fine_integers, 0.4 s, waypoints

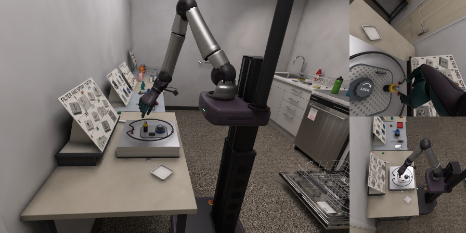R 430 -116 181, 30 -17 -94, 50 87 0, 22, tips 15 21 125, 15 73 126, 6 44 74, -10 40 66, -21 39 59. Base. Camera 376 847 589, -10 -91 -40, -99 9 6
43040,-11634,18083,7223,27082,-1201,2206,1484,2107,12470,1516,7261,12576,616,4365,7417,-982,4011,6575,-2149,3850,5914,0,0,0

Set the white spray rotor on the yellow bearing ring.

43037,-11649,18341,7325,27024,-1204,2273,1480,2066,12471,1504,7241,12575,597,4341,7426,-989,4048,6524,-2128,3841,5912,10,3,-1
